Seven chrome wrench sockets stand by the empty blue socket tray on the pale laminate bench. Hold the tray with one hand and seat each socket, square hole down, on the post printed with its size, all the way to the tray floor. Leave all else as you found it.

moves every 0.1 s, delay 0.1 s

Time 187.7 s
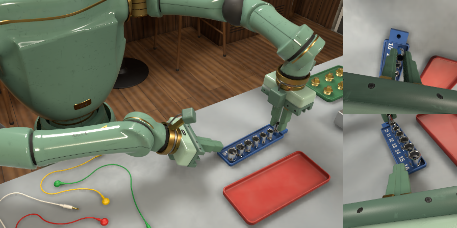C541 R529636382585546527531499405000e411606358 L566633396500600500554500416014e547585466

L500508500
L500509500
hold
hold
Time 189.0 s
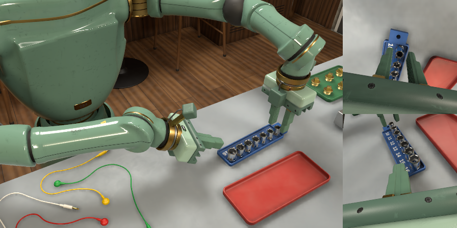C541 R528631381584547527531499405000e411604357 L566631397500600500554500416027e547585466

R471459491500500500540 L487463534500500500523
R473469492500500500520 L485467541e508480541
R481480495 L486474540e505482539
R491491498 L488480532
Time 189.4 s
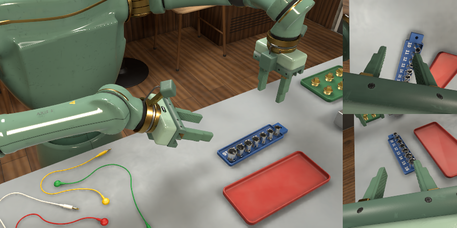C541 R518617378584547526530499405051e401595351 L561618409501600499554499416050e550577480

L492487521
L496495509
hold
hold
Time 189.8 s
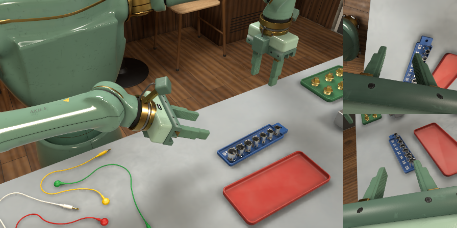C541 R516615378584547526530499405051e399594351 L558612418500600500554500416050e551574489

hold
hold
hold
hold
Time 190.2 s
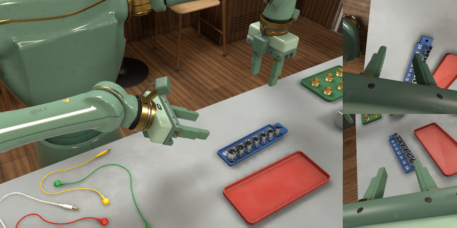C541 R516615378584547526530499405051e399594351 L558612418500600500554500416050e551574488

hold
hold
hold
hold
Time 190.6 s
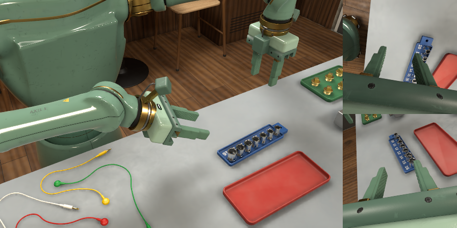C541 R516615378584547526530499405051e399594351 L558612418500600500554500416050e551574488

done
